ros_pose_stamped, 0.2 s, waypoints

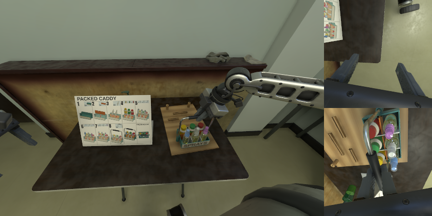R 384 -290 179, 25 24 -94, -96 17 -22, 14. L 370 301 241, 0 0 -100, -90 44 0, 75. Base. Head -19 41. Camera 120 -28 525, 71 -25 -66, -33 -95 0
right_pose: {position: {x: 0.3835, y: -0.2896, z: 0.1791}, orientation: {x: -0.644, y: 0.744, z: 0.009, w: 0.179}}
right_gripper: {position: 0.0144}
left_pose: {position: {x: 0.3700, y: 0.3006, z: 0.2408}, orientation: {x: 0.529, y: -0.848, z: -0.001, w: 0.001}}
left_gripper: {position: 0.0754}
base: {forward: 0.0000, left: 0.0000, turn_left: 0.000}
head: {pan: -0.332, tilt: 0.721}

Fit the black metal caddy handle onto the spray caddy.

right_pose: {position: {x: 0.3836, y: -0.2896, z: 0.1711}, orientation: {x: -0.643, y: 0.744, z: 0.011, w: 0.179}}
right_gripper: {position: 0.0003}
left_pose: {position: {x: 0.3700, y: 0.3007, z: 0.2408}, orientation: {x: 0.529, y: -0.848, z: -0.001, w: 0.001}}
base: {forward: -0.0001, left: 0.0000, turn_left: 0.000}
